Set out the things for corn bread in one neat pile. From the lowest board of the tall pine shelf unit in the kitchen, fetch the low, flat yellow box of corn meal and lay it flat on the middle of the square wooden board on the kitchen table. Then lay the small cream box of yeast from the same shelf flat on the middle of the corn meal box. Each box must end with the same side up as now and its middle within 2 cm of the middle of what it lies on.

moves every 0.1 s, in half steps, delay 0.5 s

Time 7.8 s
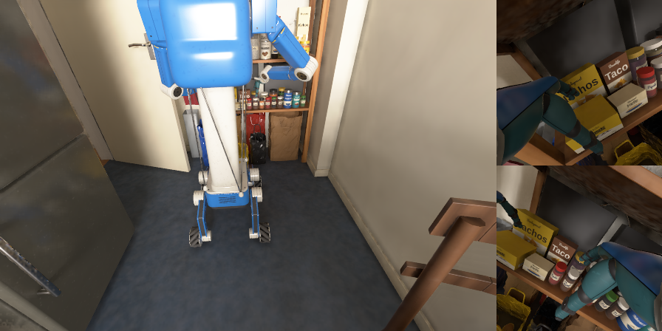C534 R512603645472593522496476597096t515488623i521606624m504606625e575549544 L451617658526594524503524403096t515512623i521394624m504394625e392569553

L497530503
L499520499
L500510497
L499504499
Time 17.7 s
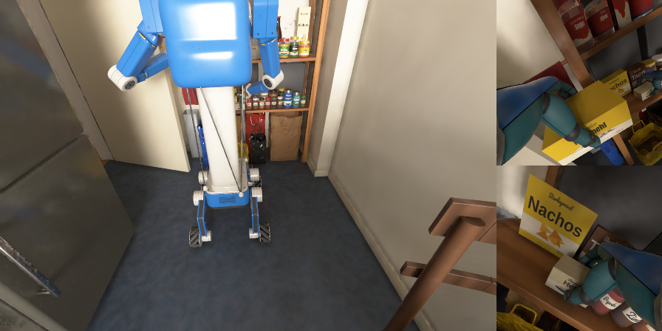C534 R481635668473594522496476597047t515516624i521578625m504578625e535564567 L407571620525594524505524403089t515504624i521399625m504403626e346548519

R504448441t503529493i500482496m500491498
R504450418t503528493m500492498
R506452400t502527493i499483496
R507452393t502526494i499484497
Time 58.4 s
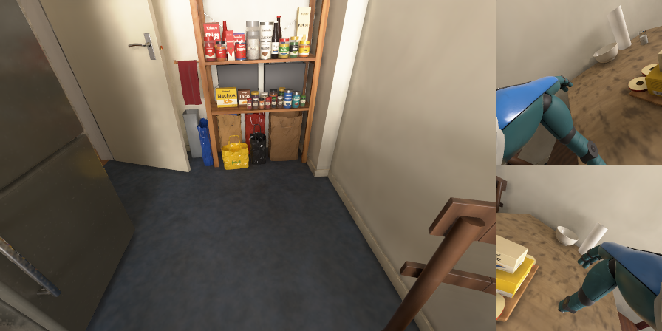C534 R549548067526594521596473504084t515497624i521596626m504596626e461534000 L543559175526594480404526496096t516536606i521370607m504370609e445544236

done
